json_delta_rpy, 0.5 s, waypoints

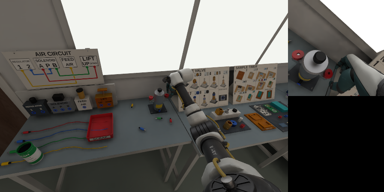R 552 -578 125, 0 0 -100, 93 -37 0, 27, tips 15 17 124, 15 75 125, 6 44 75, -10 40 67, -21 39 60. Base. Head -33 35. Camera 96 -54 624, 65 -44 -62, -54 -84 3

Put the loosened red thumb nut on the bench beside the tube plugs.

{"arm": {"position": {"x": -1.3, "y": 23.9, "z": 0.4}, "rotation": {"roll": -0.2, "pitch": -0.1, "yaw": 0.0}, "grip": 0.23, "thumb": {"thumb_x": 0.6, "thumb_y": 4.8, "thumb_z": -0.3}, "index": {"index_x": 0.5, "index_y": -7.4, "index_z": -1.1}, "middle": {"middle_x": 0.0, "middle_y": 0.0, "middle_z": -1.0}, "ring": {"ring_x": 0.0, "ring_y": 0.0, "ring_z": -1.0}, "little": {"little_x": 0.5, "little_y": 0.0, "little_z": -0.4}}, "base": {"forward": 0.2, "left": -0.1, "turn_left": 0.0}}
